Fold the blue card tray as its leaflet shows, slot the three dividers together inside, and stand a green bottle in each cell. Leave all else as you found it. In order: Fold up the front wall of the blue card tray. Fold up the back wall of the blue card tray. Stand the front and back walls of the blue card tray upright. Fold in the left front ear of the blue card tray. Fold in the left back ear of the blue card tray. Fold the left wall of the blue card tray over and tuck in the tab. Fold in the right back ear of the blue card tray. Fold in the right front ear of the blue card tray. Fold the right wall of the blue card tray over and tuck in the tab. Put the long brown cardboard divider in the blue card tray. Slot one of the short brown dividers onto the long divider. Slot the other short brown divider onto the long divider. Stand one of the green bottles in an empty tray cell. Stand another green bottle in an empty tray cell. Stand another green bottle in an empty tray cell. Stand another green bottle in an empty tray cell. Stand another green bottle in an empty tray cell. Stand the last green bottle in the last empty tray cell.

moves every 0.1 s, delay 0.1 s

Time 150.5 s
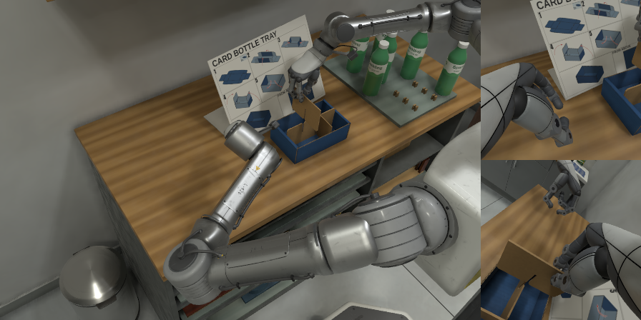C549 R552734518496600497414496449000t517542634i526556636m507557635r489547560e657664517 L513744475536591523554500416006t517465622i518434623m507453580r489457571e483711356

R501507499t499519492
R501509499t499519493
R501510499t499519493
R501510499t499519493
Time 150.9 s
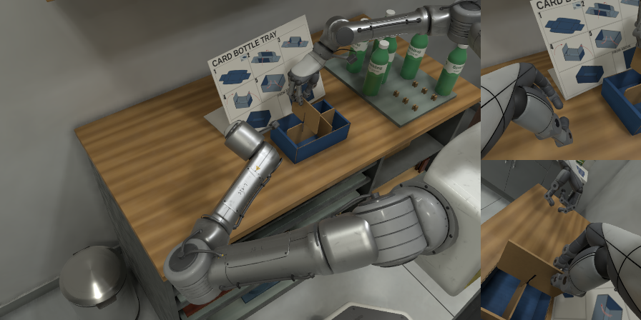C549 R552737518496600497414495450000t517542634i526556636m507557635r489547560e657666517 L513744475536591523554500416006t517465622i518434623m507453580r489457571e483711356

R501510499t499519492
R501514499t499519492e495508499
R501520499t499519492e495511498
R501524499t499519493e494515498
